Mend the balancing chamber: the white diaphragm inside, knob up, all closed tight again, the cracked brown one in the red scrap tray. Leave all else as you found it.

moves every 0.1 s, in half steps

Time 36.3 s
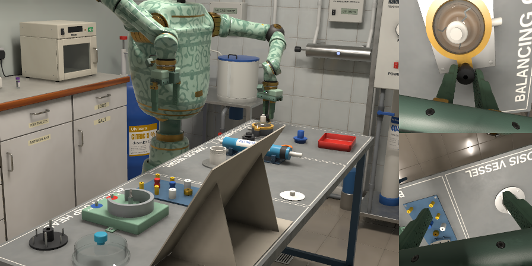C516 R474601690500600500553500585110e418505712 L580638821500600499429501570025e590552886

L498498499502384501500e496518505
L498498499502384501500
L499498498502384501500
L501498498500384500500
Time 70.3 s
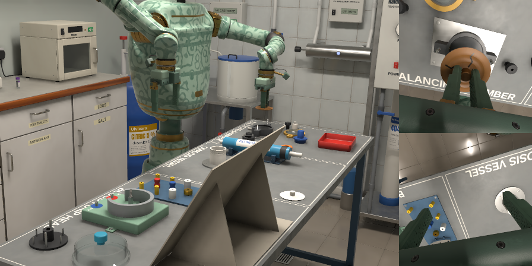C516 R474601690500600500553500585110e418505712 L573624808500600500452500412014e589560878

B504498486
B508495471
B512492455
B515490442
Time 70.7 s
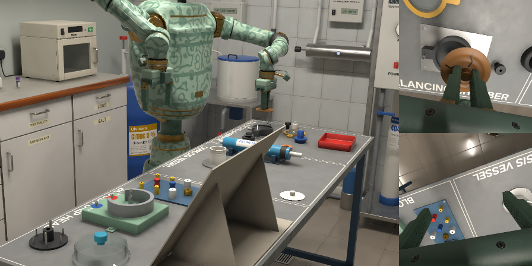C516 R464600687500600500559500581110e411505713 L572624797500600500446500416014e594560866

B517489433
B518488428
B519487427
B518487430
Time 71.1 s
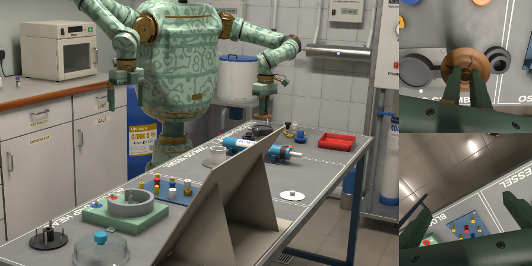C516 R442601683500600500572500569110e391505720 L568624773500600500432500427014e602560832

B517488436
B514491445
B511493458
B507496474
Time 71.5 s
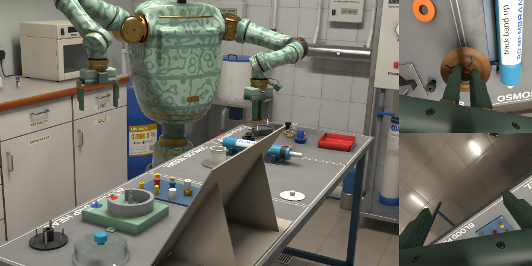C516 R418601683501600500584499554110e377505727 L558624747500600500419500441014e603560804

hold
hold
hold
hold
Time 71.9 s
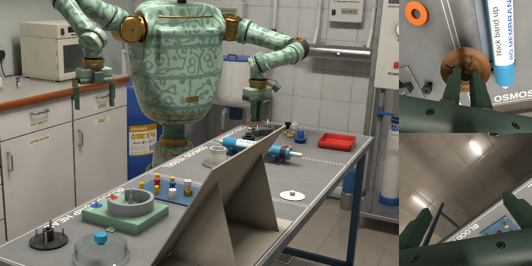C516 R416600683500600500585500553110e376505728 L557624745500600500418500443014e603560801

hold
hold
hold
L503500503
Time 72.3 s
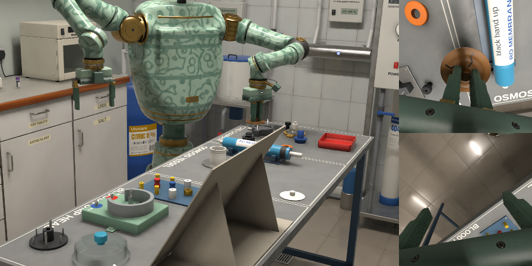C516 R416601683500600500585500553110e376505728 L557624745500600500418500443014e603560801

L515500504
L533502510
L565504519
L594506527
